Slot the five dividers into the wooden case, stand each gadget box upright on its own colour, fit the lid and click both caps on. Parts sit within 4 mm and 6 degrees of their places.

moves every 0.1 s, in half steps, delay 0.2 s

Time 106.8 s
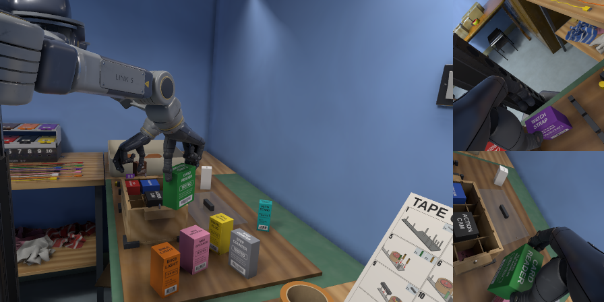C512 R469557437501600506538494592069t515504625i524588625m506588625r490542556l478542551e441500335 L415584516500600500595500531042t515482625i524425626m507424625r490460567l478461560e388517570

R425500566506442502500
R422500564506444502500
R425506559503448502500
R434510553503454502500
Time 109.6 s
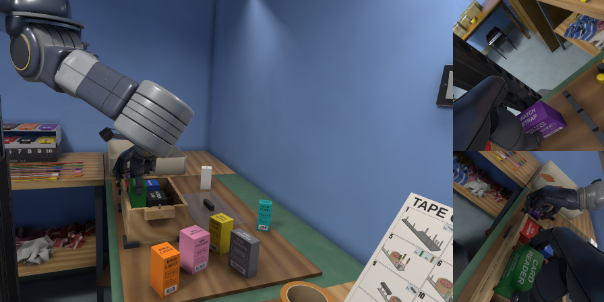C512 R437582464499600501462499593069t514504625i524588625m506588625r490542556l478542551e472520368 L415593517500600500595500531042t515482625i524425626m507424625r490460567l478461560e387522569

R498532499
R498516499
hold
hold
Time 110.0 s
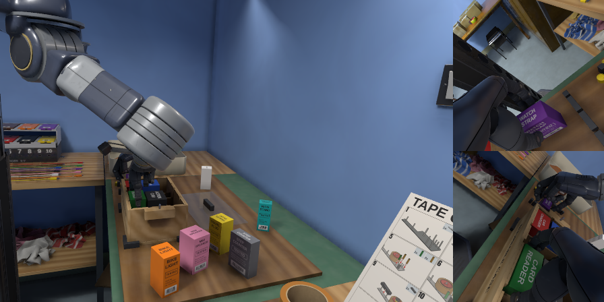C512 R436591465501600499462501593069t515504625i524588625m506588625r490542556l478542551e471524369 L415593517500600500595500531042t515482625i524425626m507424625r490460567l478461560e387522569

Rt501509500i500496500m500495499 Lt500495500i500505500m500504500
Rt500503500i500499500m500498500 Lt500494500i500506500m500505500
Rt500499500i500501500m500501500 Li500506500m500505500
Rt500498500i500502500m500502500 Lt500495500i500506500m500505500
Rt500497500i500503500m500503500 Lt500496500i500506500m500505500
